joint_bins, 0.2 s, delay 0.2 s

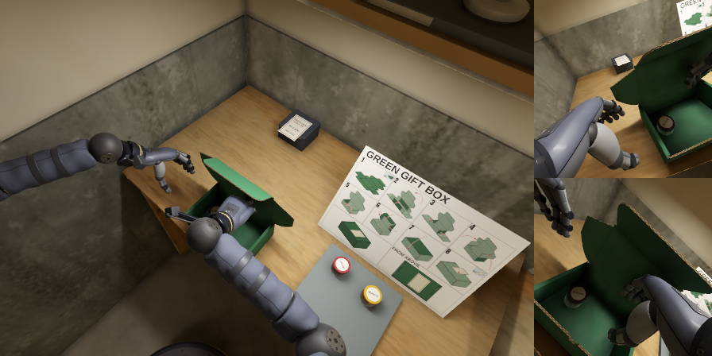R joints 52 17 -68 106 12 -93 71, 547 -3 980, 15 0 -99, 99 -4 15, 63, tips 15 8 124, 21 86 126, 4 86 125, -12 86 122, -27 88 109. L joints 61 55 -68 97 73 -48 33, 587 199 994, -8 -34 -94, -97 24 0, 73, tips 15 -3 124, 21 -91 126, 4 -91 125, -13 -91 122, -27 -92 108. Torso joints 772. Base. Camera 242 -206 1714, 53 20 -83, 40 -92 3

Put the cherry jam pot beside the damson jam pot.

118 160 138 151 134 128 134 171 128 128 128 128 128 128 128 128 128 128 128 128 128 128 128 128 128 128 128 128 128 128 195 128 128 128 128 128 128 128 128 128 128 128 128 128 128 128 128 128 128 128
